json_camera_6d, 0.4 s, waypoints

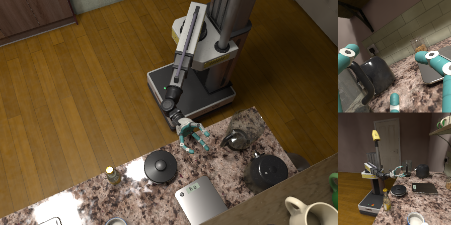R 132 140 1201, 53 65 -54, -33 75 58, 103, tips 0 -68 147, 38 22 147, -57 33 147. Camera 1268, 3 -43 -90
{"arm": {"position": [0.132, 0.140, 1.201], "rotation": [-0.779, 0.132, -0.613, -0.327, 0.748, 0.577], "gripper": 0.103, "thumb": [0.000, -0.068, 0.147], "index": [0.038, 0.022, 0.147], "middle": [-0.057, 0.033, 0.147]}}

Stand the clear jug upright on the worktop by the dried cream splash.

{"arm": {"position": [0.104, 0.144, 1.181], "rotation": [-0.809, 0.083, -0.583, -0.319, 0.769, 0.553], "gripper": 0.103, "thumb": [0.000, -0.066, 0.147], "index": [0.038, 0.022, 0.147], "middle": [-0.057, 0.033, 0.147]}}
